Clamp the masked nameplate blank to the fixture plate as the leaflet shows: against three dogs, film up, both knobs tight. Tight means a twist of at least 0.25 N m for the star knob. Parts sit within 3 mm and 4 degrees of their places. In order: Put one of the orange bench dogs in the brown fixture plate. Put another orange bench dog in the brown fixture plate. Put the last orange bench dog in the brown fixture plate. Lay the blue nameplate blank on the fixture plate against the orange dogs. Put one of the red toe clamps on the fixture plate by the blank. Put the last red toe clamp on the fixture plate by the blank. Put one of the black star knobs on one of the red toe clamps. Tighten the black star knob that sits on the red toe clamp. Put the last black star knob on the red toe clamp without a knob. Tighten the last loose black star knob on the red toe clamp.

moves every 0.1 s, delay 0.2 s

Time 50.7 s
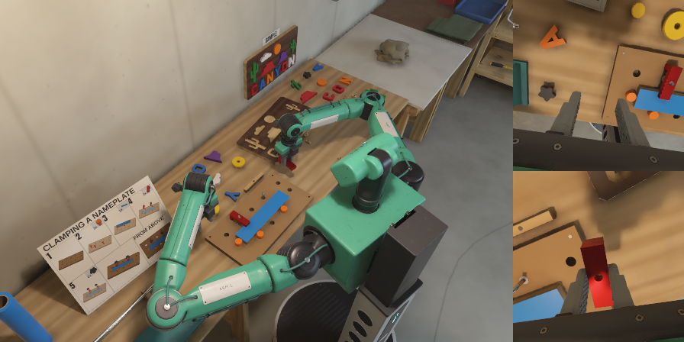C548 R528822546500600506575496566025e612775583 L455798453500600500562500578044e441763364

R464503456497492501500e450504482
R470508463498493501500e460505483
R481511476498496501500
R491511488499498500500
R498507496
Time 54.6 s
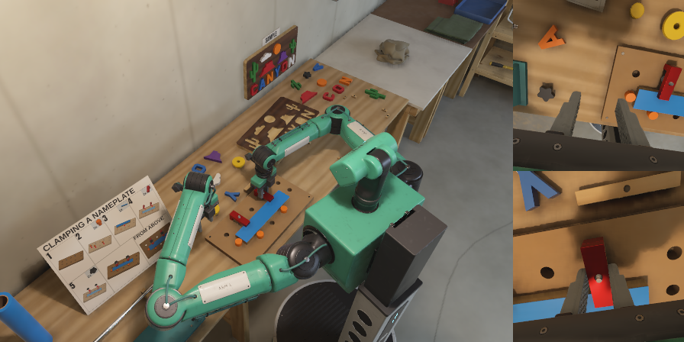C548 R506837518499600500561500579025e582784573 L455799453501600500562500578044e440763364

R493503499 L501499501
R497503500
R503502499
R504502500
hold
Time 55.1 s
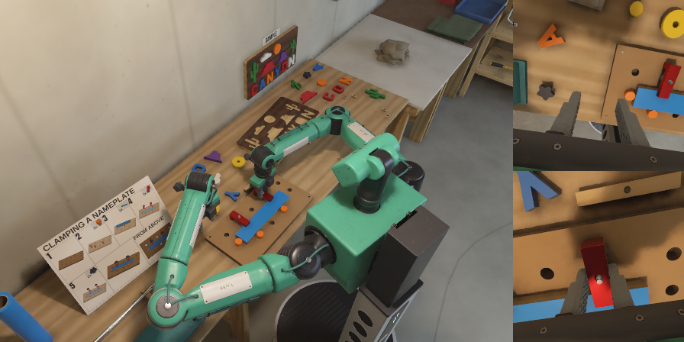C548 R506837518501600500561499579025e581784572 L456798453500600500562500578044e440763364

hold
hold
R501499500
hold
hold
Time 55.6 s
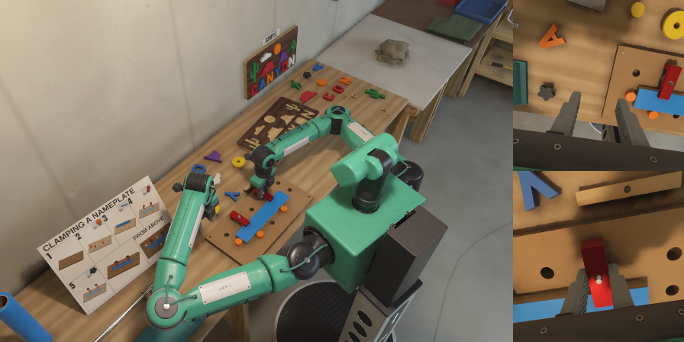C548 R506837518501600500561500579025e582784573 L456798453500600500562500578044e440762364

R502499500
R502499500500500500519
hold
hold
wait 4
R503494500
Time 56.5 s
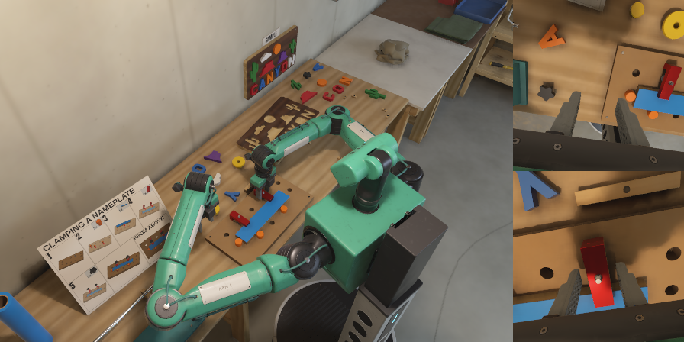C548 R506837518501600500561500579044e582784573 L456798453500600500562500578044e440762364

R505487501
R514477506500500501500
R526470512
R541471520
R552477526
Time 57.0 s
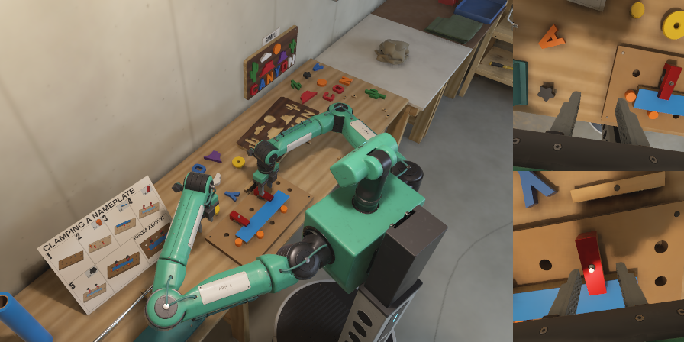C548 R508832519500600500561500579044e584782574 L456798453500600500562500578044e440763364

R557481529e560489518
R559482530
R559481530
R559481530501500500500
R559482530
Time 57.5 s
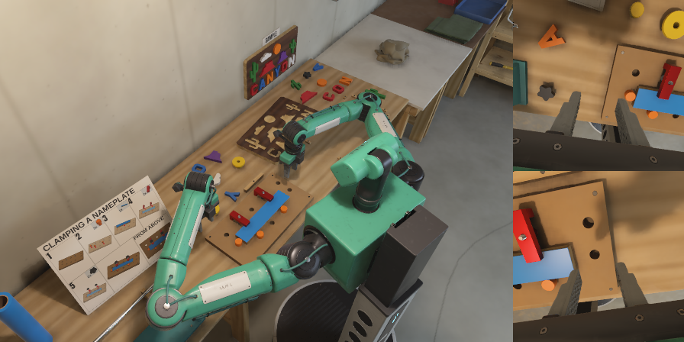C548 R537819534500600500561501579044e612776583 L456798453500600500562500578044e440762364

R560482530
R559482530
R559482530e572495483
R559482530e569494477
R559482530
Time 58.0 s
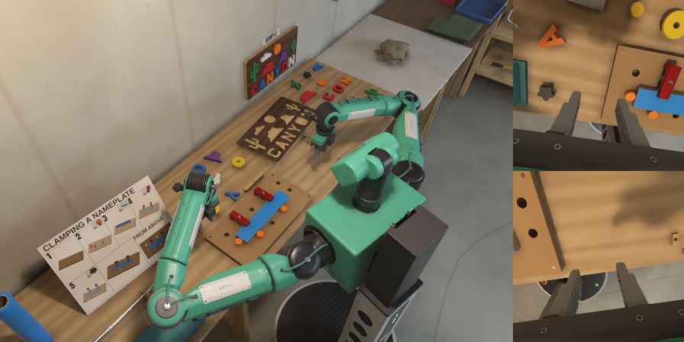C548 R567810550499600500561501579044e650773582 L456798453500600500562500578044e440762364

R557482529
R554482528
R543486521
R530491514501499500500
R516495508
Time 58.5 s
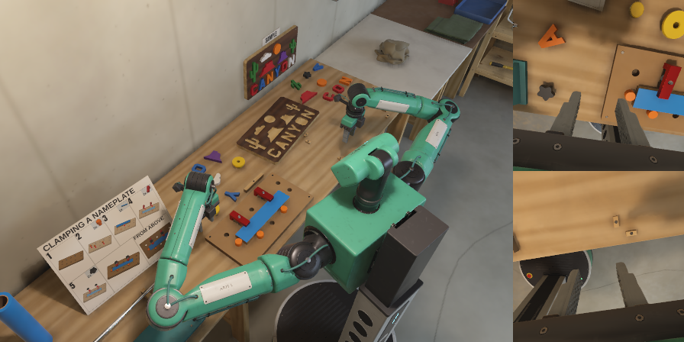C548 R596801565499600500561501579044e684772567 L456798453500600500562500578044e440763364

hold
hold
R500500499
hold
hold
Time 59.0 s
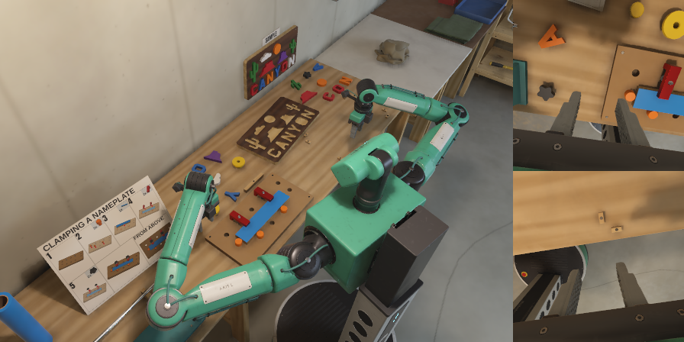C548 R602799568499600500560500580044e691773562 L456798453500600500562500578044e440763364

hold
R499499499
hold
hold
R501500499
hold
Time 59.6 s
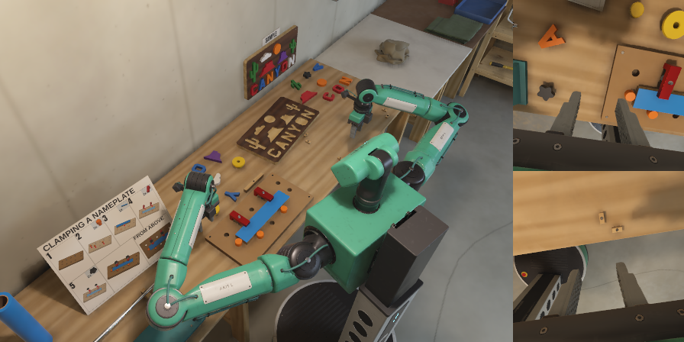C548 R601799568499600500560500580044e691773562 L456798453500600500562500578044e440763364

B500499502
B499493509
B498483520
B498472532
B498462543
B497454553
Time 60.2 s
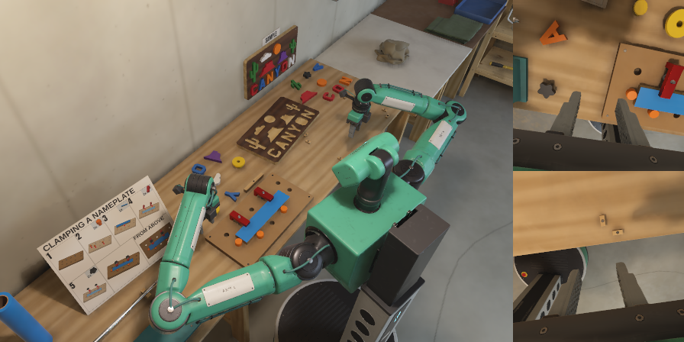C548 R599799569500600500558500581044e690773567 L457799451501600500560500580044e445763362

B497447562
R501499499 B497440570
B497436575
B497433578
B498431580
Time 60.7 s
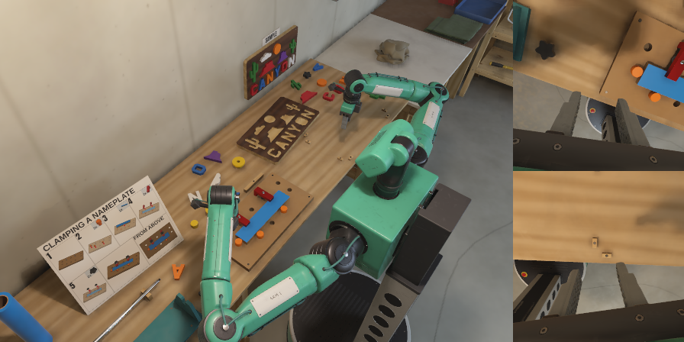C548 R592799584499600500541500591044e680773600 L476798439500600500543500590044e482763349

B498431580
B497433577
B497437573
B497442567
B497449560
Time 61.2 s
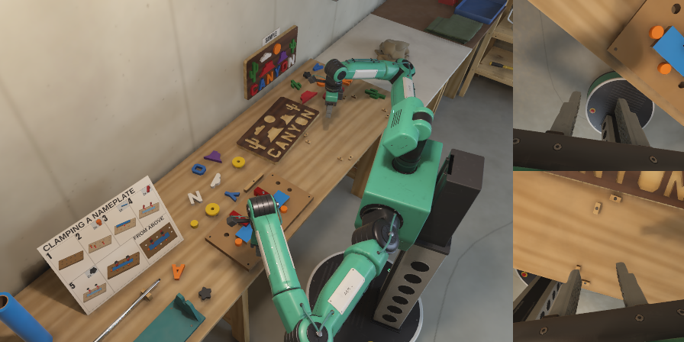C548 R575799602499600500513500599044e655773642 L506798430500600500515500599044e537763345

B497457551
B498465541
B498475529
B499486517
hold
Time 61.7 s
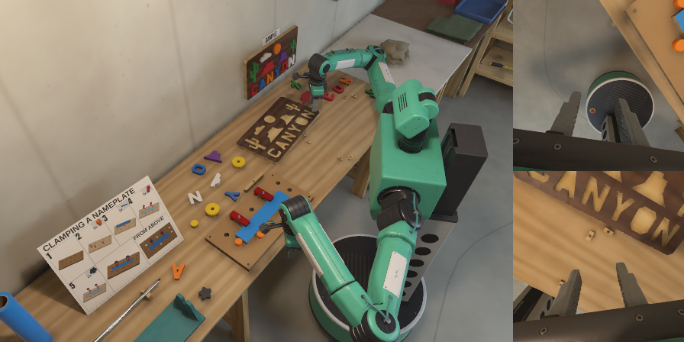C548 R561799611499600499492500600044e631773666 L529798429500600500494500600044e576763352

hold
hold
hold
hold
R502501509500502500500 L493502499500497500504
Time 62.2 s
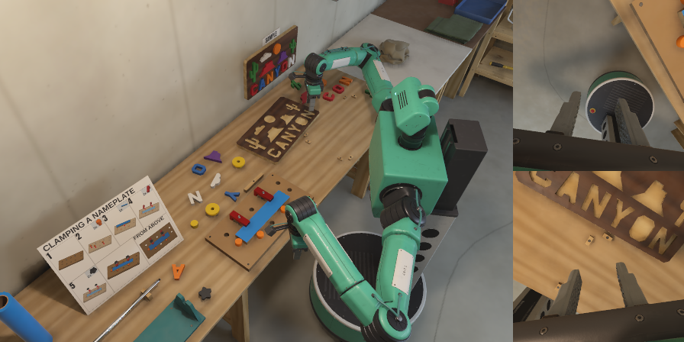C548 R558799612499600500489500599044e627773669 L531798428500600500491500600044e582763353

R504504519500504500503 L482506496500494500505
R506508535500506500500 L466512493500489500500
R508510549500508500504 L454516491500485500504
R509512558500510500500 L446518490500482501500
R509513561501511500503 L443519490500481501505e474494514
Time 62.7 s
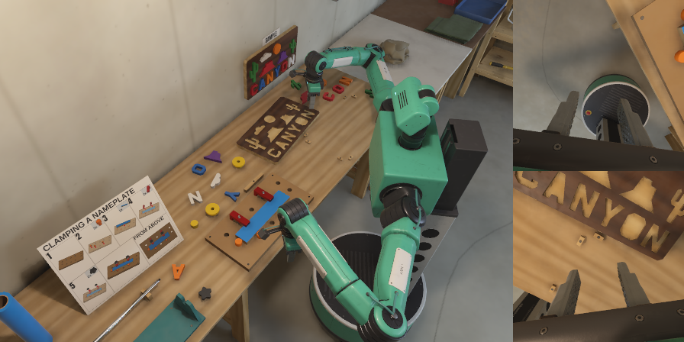C548 R559800617499600500493500600047e634774670 L526800428501600500485500599049e578762355

R509513562501511500500 L442520489500480501500e471494517
R509512562501511500500 L441520489500480501504e470494519
R510513561501511500500 L441521489500480501500
R510513562501511501505 L441521489500480501504
R510512562501511501500 L441520489500480502500
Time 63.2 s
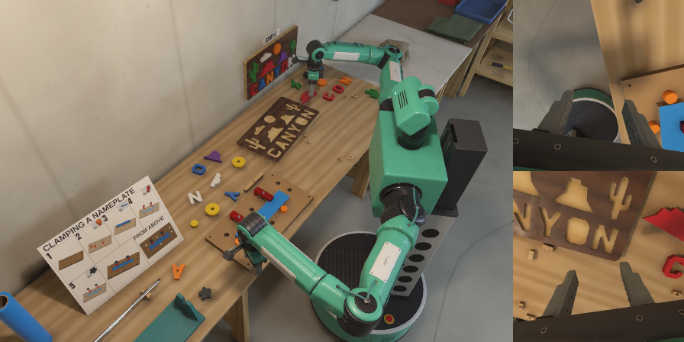C548 R563807648500600499511501599054e653774668 L497811422501600500453500588062e564760363

R509513561500512500503 L443520489500481502503
R509513561500512500500 L449522490500483501500
R509513561501511500503e495503501 L457525492500485501500e471506528
R509513561501511500500e491504502 L472522494500490501500
R508512561501511501503 L486516496500495502500
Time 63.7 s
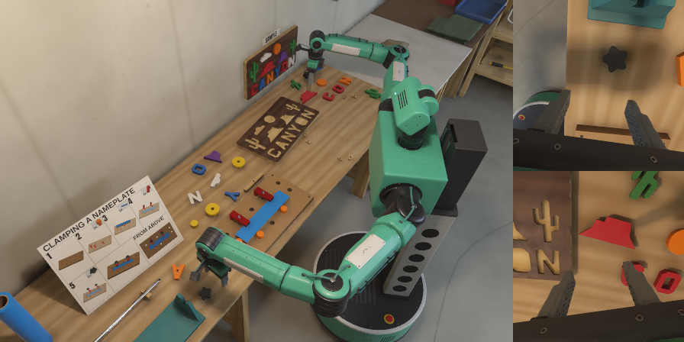C548 R568815681500600499532501595062e660773667 L466822417501600500426501567069e547762376

R509513560501511500500 L495509498
R508513559501511500500
R507516553501510500500
R505519544501508500500
R503518529502505500500
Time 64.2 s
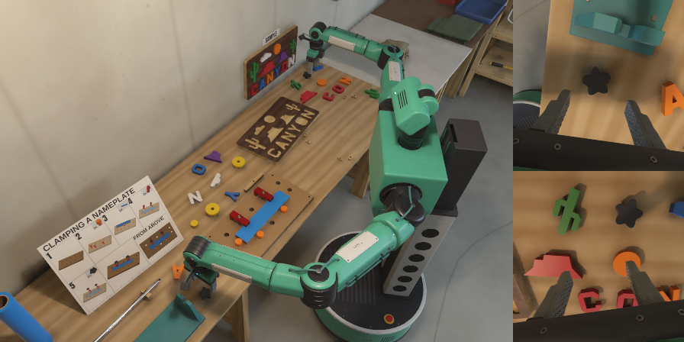C548 R573823717500600499552501586068e653774668 L455831415500600500418500557069e541764382

R501515514502503500505
R500507504 L502499498500500500500
R500501500
R500499499500500501497
hold
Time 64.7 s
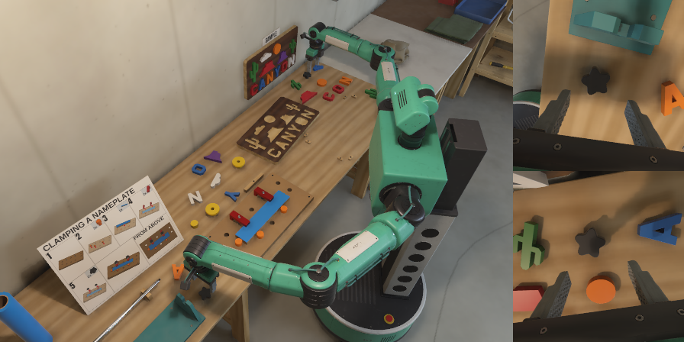C548 R575832731500600500559500581073e646776669 L455831415500600500418500557069e542764382

R500498499500500500500
R500498498
hold
hold
hold
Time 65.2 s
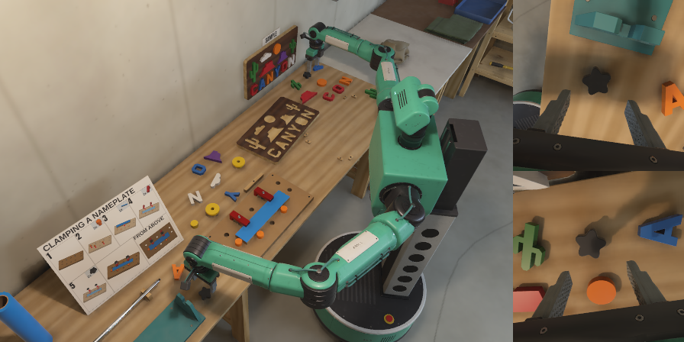C548 R574832731500600500559500581070e645776669 L455831415500600500418500557069e542764382

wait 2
L501500498
R500497498 L501500497
hold
R501498499
hold
L501500499
L501507498
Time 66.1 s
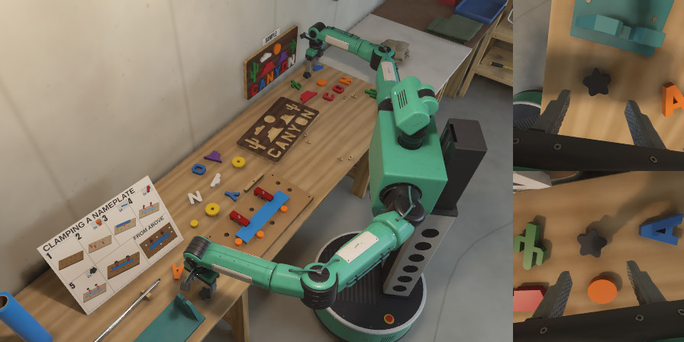C548 R574831730500600500559500581070e646775669 L455831414500600500418500557069e542764381

L501516497
L502525496500501500500
L502528496
L502525497
L501516499500500500460
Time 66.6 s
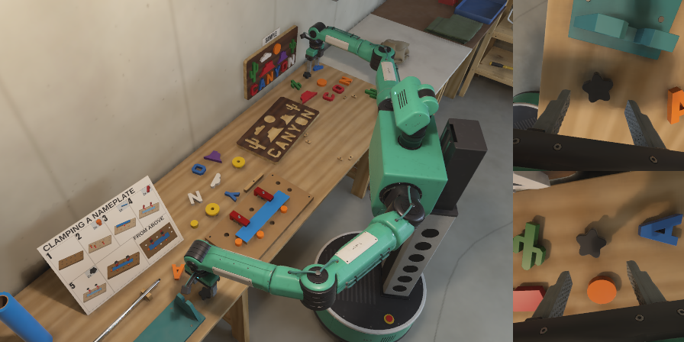C548 R574832731500600500559500581070e646776669 L455837414500600500418500557069e542767381

L501508500500500500460
L500502499500500500460
L501500499500500500460
L501499499500500500490
L501492499500500500490
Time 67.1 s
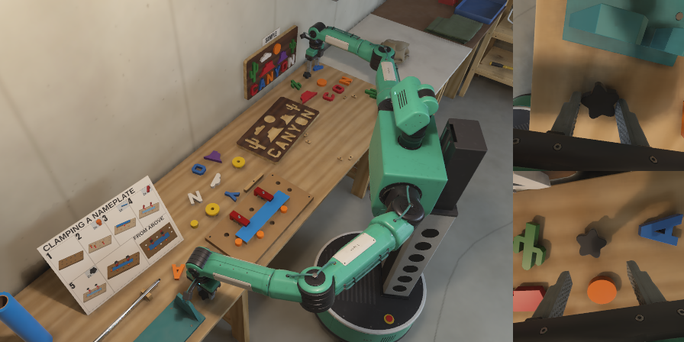C548 R574832731500600500559500581070e646775669 L456845413500600500418500558043e541770382

L501482499500500500490
L501467500501498500500
L502456502501496500500
L505458509500487500500e501482502
L508469518500475500500e500482504
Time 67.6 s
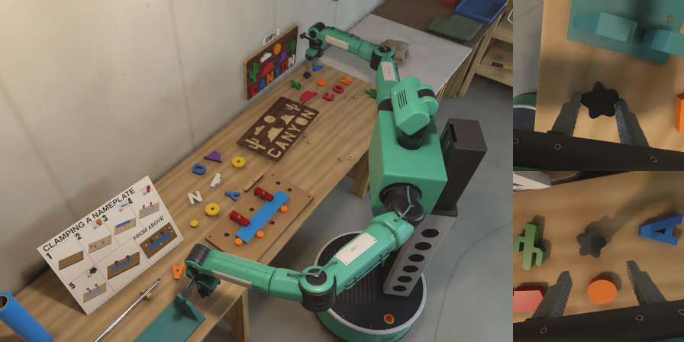C548 R574832731500600500559500581070e646776669 L456838413500600500418500557043e542768381

L510482527500463500500
L512492533500455500500
L514498536501451500500
L515499537501450501500
L514498537501450501500e493491511
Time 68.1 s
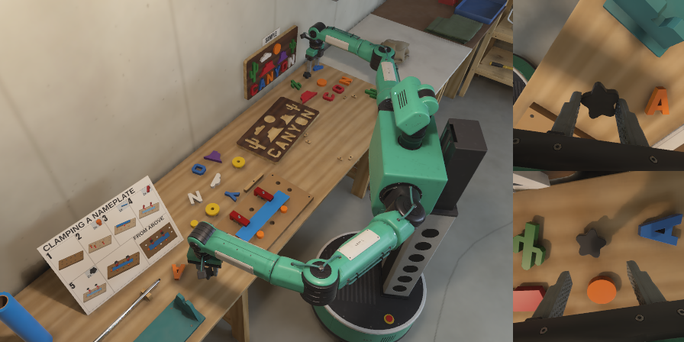C548 R574832731500600500559500581070e646776669 L459824424500600499400500510043e542760382

L514498537501450500500e492490513
L514498537501449500500e491490515
L514499536501449500500
L514498537501449501500
L514498537501450501500
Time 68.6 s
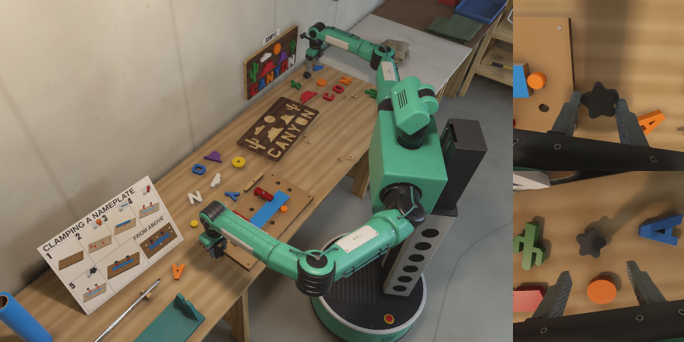C548 R574832731500600500559500581070e646775669 L467824444500600500432500427043e539756387

L514498536501450500500
L514498536501449500500e489490522
L514498536501449500500e490487523
L515497537501450500500e490487525
L514498537501450500500e490489526
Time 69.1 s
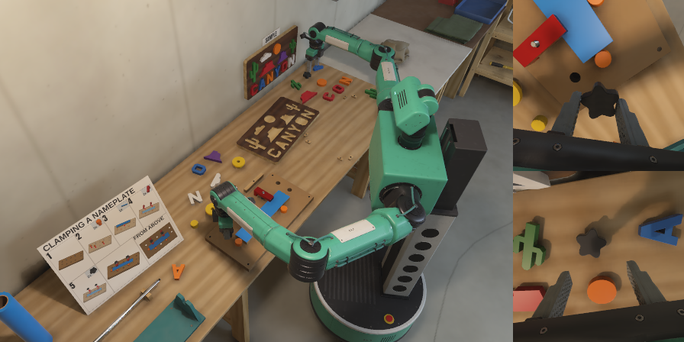C548 R574832731500600500559500581070e646776669 L473823464500600500517500402043e534751396

L514498537501449500500e491489527
L514499535501452500500e492488527
L513501532501456500500e492490527
L509502524500466500500e494494521
L506502514500478500500
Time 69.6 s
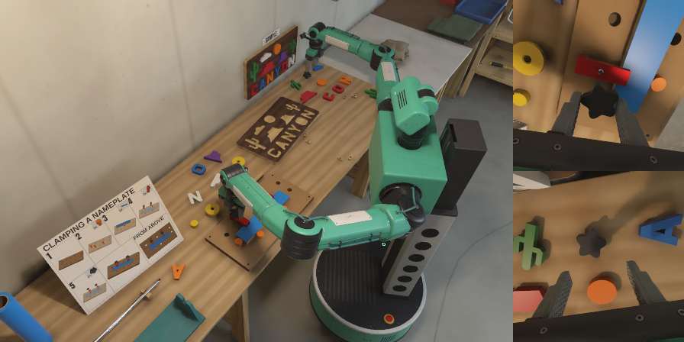C548 R574832731500600500559500581070e646776669 L480823484500600500588500453043e530744409

L504502506501489500500
hold
L501500499500499500500
hold
hold
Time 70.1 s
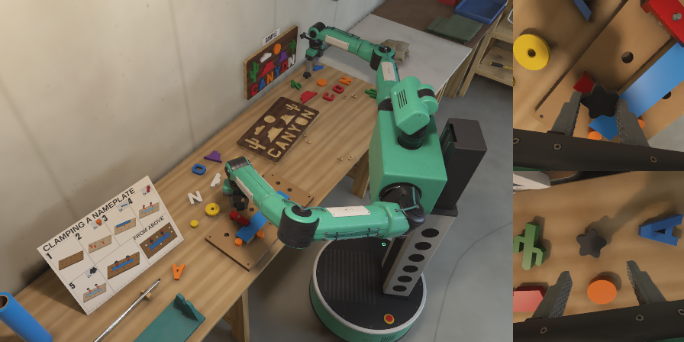C548 R574832731500600500559500581070e646776669 L483824492500600500599500488043e529742415

L500502494
L499505489
L498509487
L498512489500500501500
L500511493
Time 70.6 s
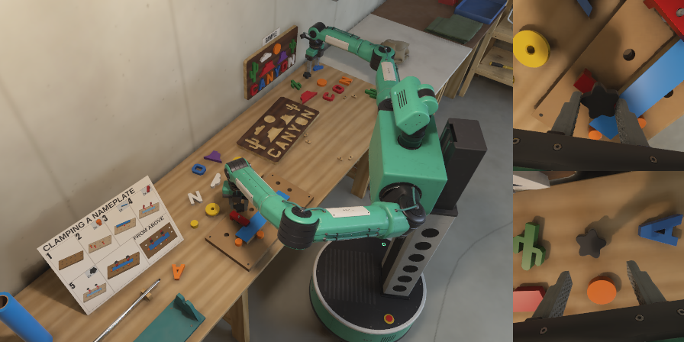C548 R574832731500600500559500581070e646776669 L483825490500600500599500488043e529743413

L501507496500502500500
L501503499500519500500
L500501500500540500500
L501500500499553500500
L501500500499557500500e497508501
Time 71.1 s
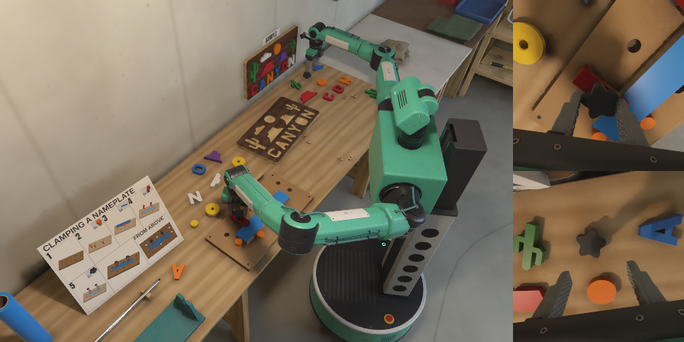C548 R574832731500600500559500581070e646776669 L482830487500600500597500478043e528746411

L502500499499557500500
L502500499499557500500
L502500499498557499500
L503500498498557499500
L503500498498557500500e498506501
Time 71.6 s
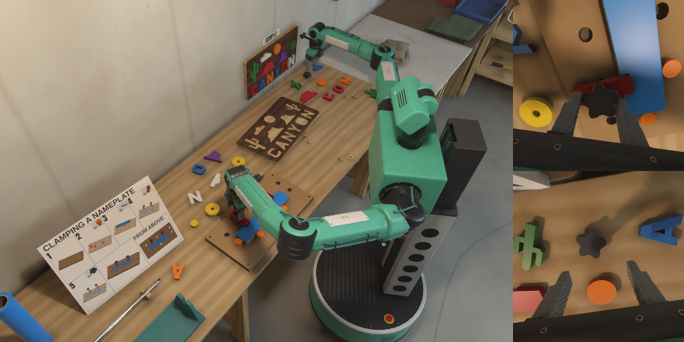C548 R574832731500600500559500581070e646776669 L482830488499600500533501406043e528751410

L503500497498557500500
L503500497498557500500
L502500496498557500500
L502500496498557500500e499505500
L502500496498557501500e499503501
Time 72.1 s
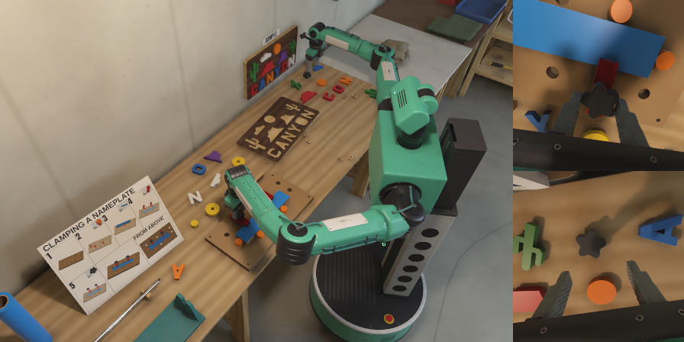C548 R574832731500600500559500581070e646776669 L483830488500600501435500424043e527755408

L501500495498557501500
L501500495498557501500
L500500495498556501500
L500500495499556500500
L500500495499557500500e499503501
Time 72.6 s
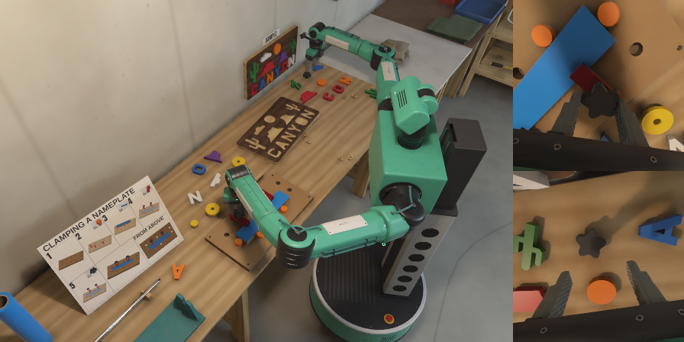C548 R574832731500600500559500581070e646776669 L483830488500600500402500518043e527758407

L499500495498557500500
L499500496498556500500
L499500496498557501500
L498500496498557501500
L498500496498557500500e498501504
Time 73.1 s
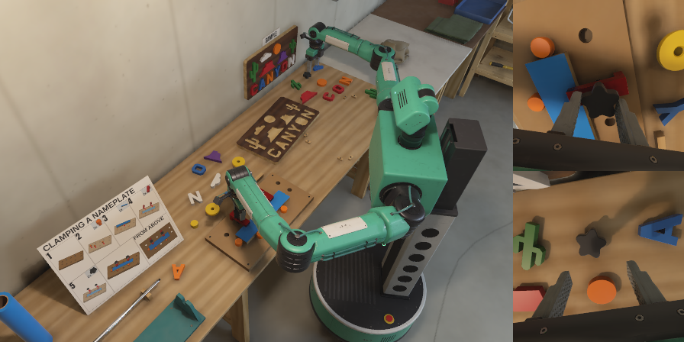C548 R574832731500600500559500581070e646776669 L483830487500600501465499594043e527761406

L498500497498557501500
L498500497498555501500
L499497498498538501500
L499494498498516501500
hold
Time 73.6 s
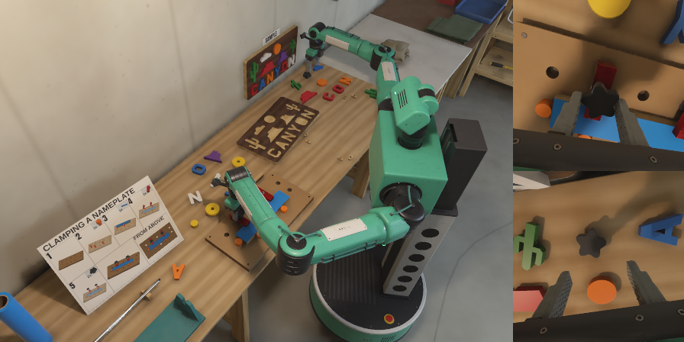C548 R574832731500600500559500581070e646776669 L483830487501600501555499584043e527763405

hold
L501499499500500500500
hold
hold
hold
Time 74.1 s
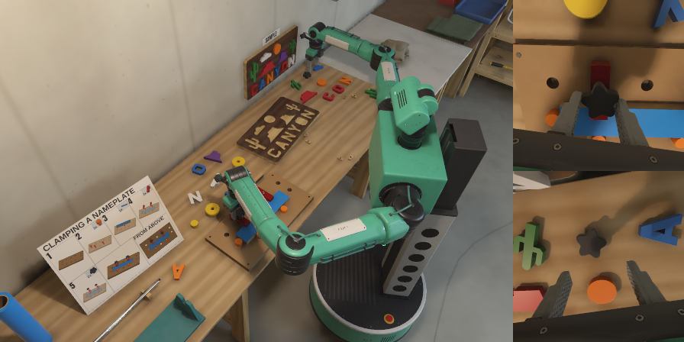C548 R574832731500600500559500581070e646776669 L483830487501600500574499568043e527763406

L501499499500500500515
hold
hold
L501497499500485501500
L500495498500464502500
L500495498501450501500
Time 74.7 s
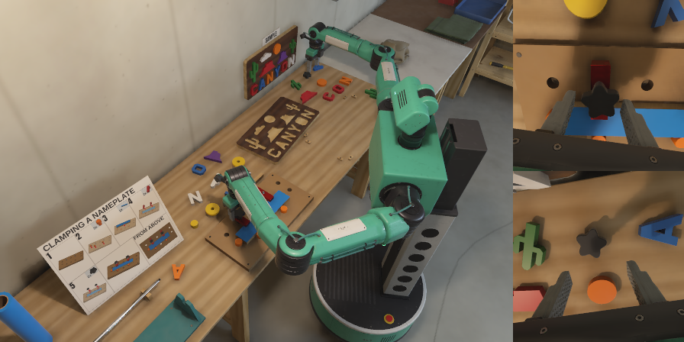C548 R574832731500600500559500581070e646776669 L483830487501600500574499568058e527763406

L500498499501445500500e500495502
L501499499501444500500
L501499499501445501500
L501499499501445501500e500495502
L501500499501445500500
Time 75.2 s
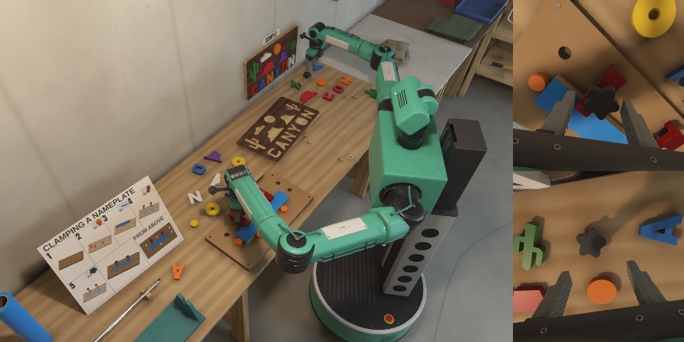C548 R574832731500600500559500581070e646776669 L483829487500600500498500600058e527761406

L501500500501445500500
L501500499501445500500
L501499499501445501500e500494503
L501499499501445501500
L502499500501445501500
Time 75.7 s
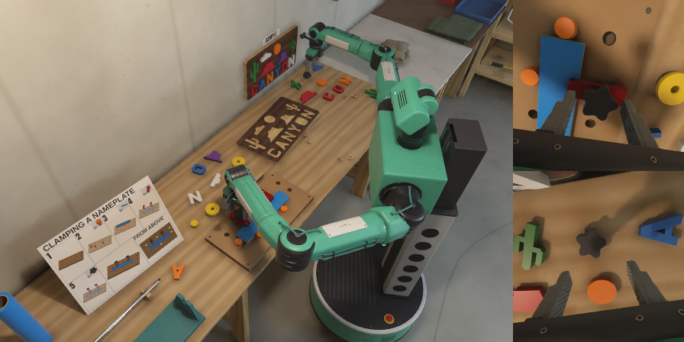C548 R574832731500600500559500581070e646776669 L483829487500600499415500552058e527759407

L501499499502444501500e500494503
L501499499502445501500
L501499498501445500500
L501500499501445500500
L501500499501444500500e499494505
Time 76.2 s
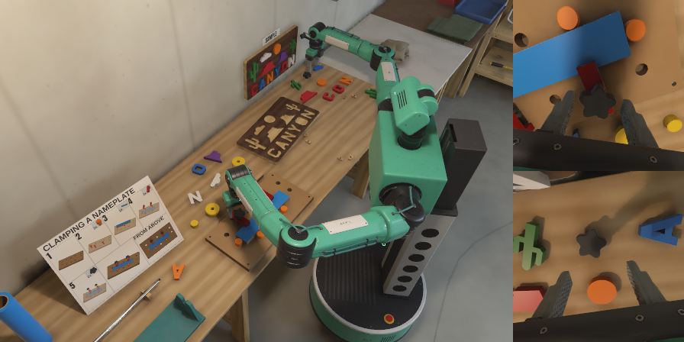C548 R574832731500600500559500581070e646776669 L483829487499600500411499455058e528756407

L501500500501444501500
L501499499501445501500
L501499499502445501500e501492503
L501499499502445500500
L502499500501445500500
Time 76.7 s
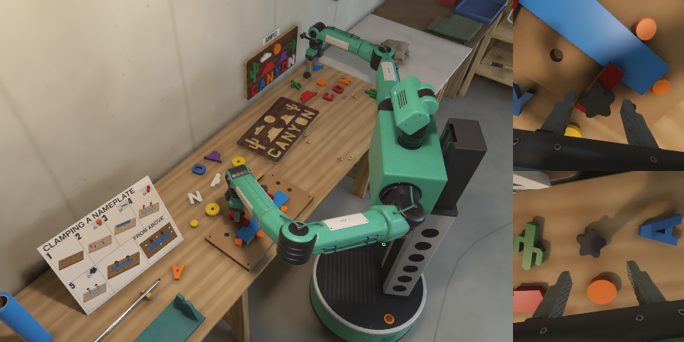C548 R574832731500600500559500581070e646776669 L483829487499600499491499400058e528753408

L501500499501445500500
L501499499501445501500e500491506
L501499499501445501500
L501499499502445500500
L501500499502445500500e501491506
